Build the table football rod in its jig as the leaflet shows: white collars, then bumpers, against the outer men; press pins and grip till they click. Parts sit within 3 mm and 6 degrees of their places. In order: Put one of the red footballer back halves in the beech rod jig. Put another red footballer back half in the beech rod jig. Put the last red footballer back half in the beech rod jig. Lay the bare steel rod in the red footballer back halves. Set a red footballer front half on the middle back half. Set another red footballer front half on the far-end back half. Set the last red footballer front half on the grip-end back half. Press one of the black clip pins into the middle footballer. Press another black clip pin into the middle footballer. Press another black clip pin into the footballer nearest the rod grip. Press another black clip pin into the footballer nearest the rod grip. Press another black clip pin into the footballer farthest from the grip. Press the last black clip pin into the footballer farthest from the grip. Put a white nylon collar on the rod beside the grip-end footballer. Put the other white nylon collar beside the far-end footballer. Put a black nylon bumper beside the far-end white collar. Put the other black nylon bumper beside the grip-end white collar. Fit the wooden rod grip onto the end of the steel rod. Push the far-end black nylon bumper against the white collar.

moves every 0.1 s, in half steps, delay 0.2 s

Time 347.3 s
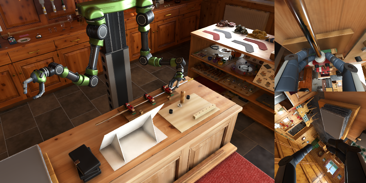C534 R341665500480542411560577523042t500470645i512529647m488529647e398713608 L561757629451581470536487407025t500522646i512482646m488479647e508723707

Lt500508500i500491500m500492500
Lt500506500
hold
Lm500499499
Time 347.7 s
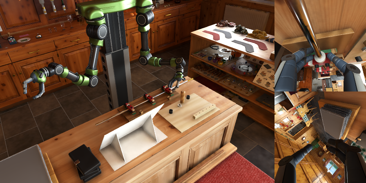C534 R341665500480542411560577523042t500470645i512529647m488529647e398713608 L560757629451581470536487407038t500529646i512474646m488473647e508723707

L500496503
L500486503
L500476503
L500464503
L500458503
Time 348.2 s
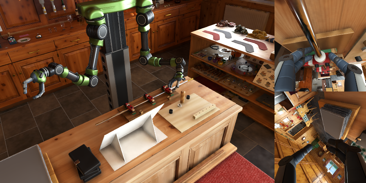C534 R341665500480542411560577523042t500470645i512529647m488529647e398713608 L561757629451581470536487407043t500531646i512471646m488471646e508723707

L502464501
L500474500
L499486502
hold
